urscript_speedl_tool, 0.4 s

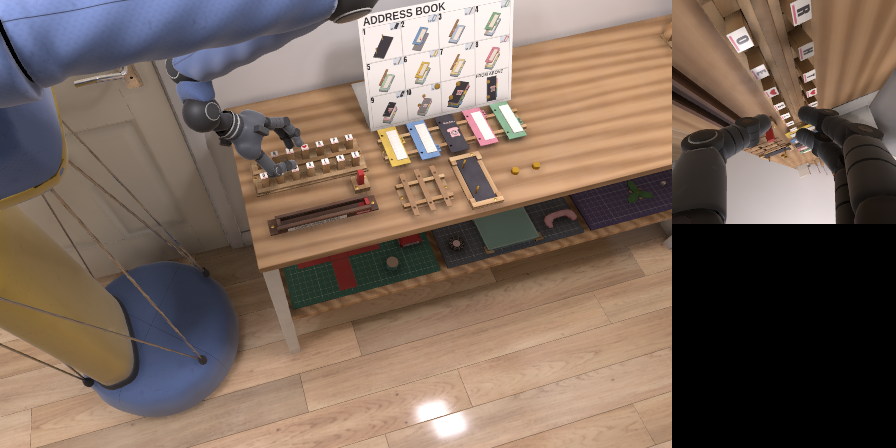R -126 954 761, 60 77 22, 6 -32 95, 31, tips 0 -28 176, 15 26 178, -15 26 178. Base. Camera 1067, -1 86 51, 100 2 0

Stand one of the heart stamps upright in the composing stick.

speedl(in_tool([0.034, -0.037, 0.066, 0.00, -0.03, -0.01]), a=5)
rq_move(202)
set_thumb([0.000, 0.000, 0.000])
set_index([0.000, 0.000, 0.000])
set_middle([0.000, 0.000, 0.000])
set_base([0.000, 0.000, 0.000])
